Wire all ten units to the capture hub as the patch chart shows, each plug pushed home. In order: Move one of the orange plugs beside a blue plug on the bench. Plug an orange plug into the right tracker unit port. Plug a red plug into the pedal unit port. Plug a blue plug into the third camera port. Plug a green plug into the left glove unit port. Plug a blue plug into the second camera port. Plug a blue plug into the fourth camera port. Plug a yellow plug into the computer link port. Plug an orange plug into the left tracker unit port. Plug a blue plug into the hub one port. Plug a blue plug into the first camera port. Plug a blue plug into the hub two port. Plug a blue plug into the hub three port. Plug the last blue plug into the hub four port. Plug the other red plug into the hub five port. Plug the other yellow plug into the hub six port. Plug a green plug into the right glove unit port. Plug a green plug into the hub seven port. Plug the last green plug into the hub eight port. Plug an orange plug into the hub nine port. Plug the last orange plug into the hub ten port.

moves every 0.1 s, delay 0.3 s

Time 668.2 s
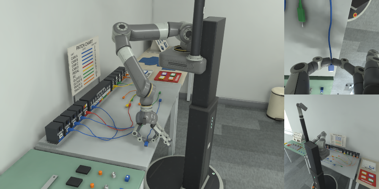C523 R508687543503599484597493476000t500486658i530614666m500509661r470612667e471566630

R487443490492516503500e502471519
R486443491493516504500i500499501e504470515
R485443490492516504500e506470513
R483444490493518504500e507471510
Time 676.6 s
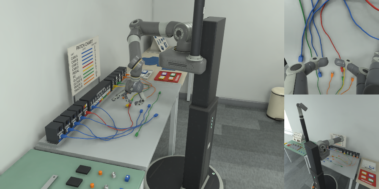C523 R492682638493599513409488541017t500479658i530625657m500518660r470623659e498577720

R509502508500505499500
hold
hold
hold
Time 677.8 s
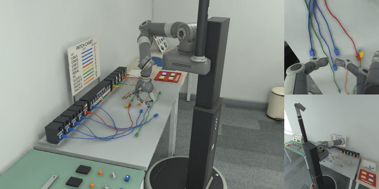C523 R511683639496599514417489555017t500479658i530625657m500518660r470623659e517578721

B483500500
hold
hold
hold
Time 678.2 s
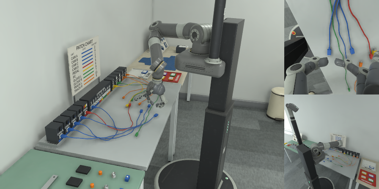C523 R524683632496599515417488555017t500479658i530625657m500518660r470623659e529578714

R501500500
hold
hold
hold
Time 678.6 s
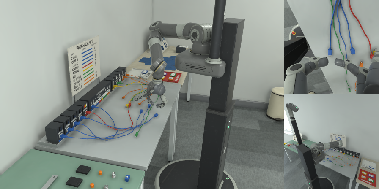C523 R523683632496599514417489555017t500479658i530625657m500518660r470623659e529578714

hold
R499508499
R497517498
R495524497
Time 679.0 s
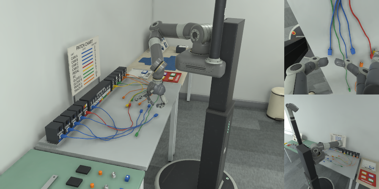C523 R523683632496599514417489555017t500479658i530625657m500518660r470623659e529578714

R495528496e486507487
R497527497e486506486
R498523499500500500500
R500517501
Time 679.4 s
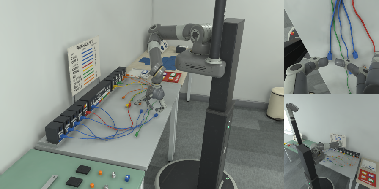C523 R521694631496599515417489555017t500479658i530625657m500518660r470623659e525583710

R501511501
R501507501
R501504501
R501502501
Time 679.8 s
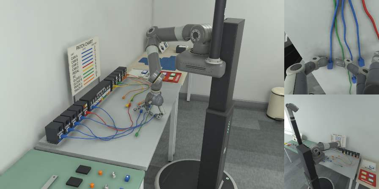C523 R521702631497599515417489555017t500479658i530625657m500518660r470623659e524587708

hold
R500501500
Rt500500501
hold
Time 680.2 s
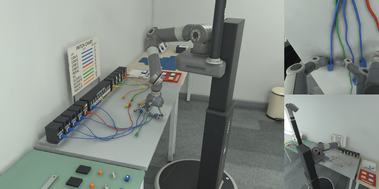C523 R521703631497599515417489555016t500479657i530625657m500518660r470623659e524588708

Rt500500501
Rt500504501m500496500r500502498
Rm500495500
Rt500504500
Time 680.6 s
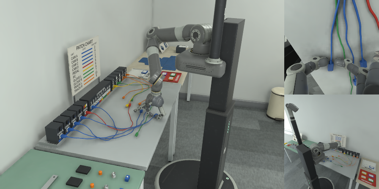C523 R521703631497599514417489555016t500479657i530625657m500518660r470623659e524588708

Rt500504500m500495500
Rm500495500
Rt500499500m500499500
Rt500502499i500498501m500495498r500501499
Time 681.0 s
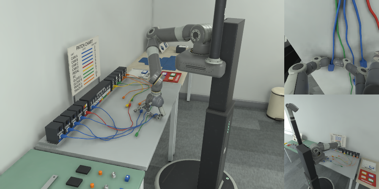C523 R521703631497599514417489555007t500483658i530625657m500514660r470622659e524588708

Rt500504498i500494505m500492496r500497503
R500499500t500505498i500493506m500492496r500493506
R498489500i500492506r500491507
R494477500500497500500i500492506m500497499r500491507
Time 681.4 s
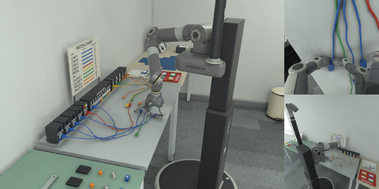C523 R521703631497599514417489555006t500483658i530622659m500512660r470621660e524588708

R483468503500487500500t500501500i500492506m500499500r500495503
R471465506500476501500t500502499i500492505r500499500e497455501
R461468508500468501500m500497499
R454473509500464501500t500502499i500495503m500497498r500503498
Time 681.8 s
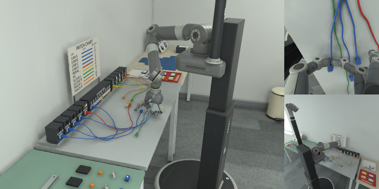C523 R517694632495599514412489547000t500485657i530613667m500509659r470612668e523579709

R451477509500462501500t500502499i500493504m500496498r500503498e504458498
R452480508500462501500t500503499i500492504m500495497r500502498e506464499
R453485509499463501500r500501499e506470498
R454490510499464501500i500495502m500495497e503471494
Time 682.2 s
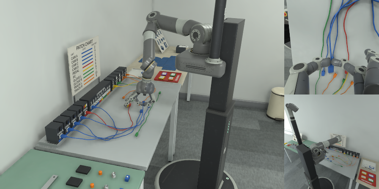C523 R498681635487599509401487495000t500486657i530605671m500509659r470608671e523558709

R454495510499465501500t500504499i500496502m500494497r500503498e498478490
R455501509499466500500e492479485
R458504508498469500500m500493496e486479477
R462505507498474501500e486484477
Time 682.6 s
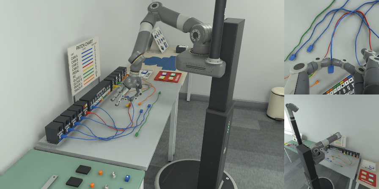C523 R477676638483599500419486442000t500487657i530597675m500509659r470604673e524545706

R467506507499477501500e487495482
R467508508499479501500e489510492
R460512509499480501500e490527501
R457517510499483500500e489536502
